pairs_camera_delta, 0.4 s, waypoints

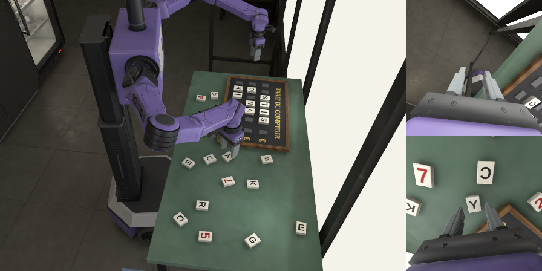R 103 58 1383, -1 69 72, -65 -56 52, 48. L 270 -416 1817, 0 69 72, 24 70 -67, 41. Base. Camera 1896, 1 -70 -72

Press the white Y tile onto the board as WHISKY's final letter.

R: position x=-1 y=+6 z=+3 rotation rx=-0.4 ry=+0.2 rz=+0.5 | L: position x=+0 y=+0 z=+1 | base forward=+0 left=+0 turn_left=+0.0
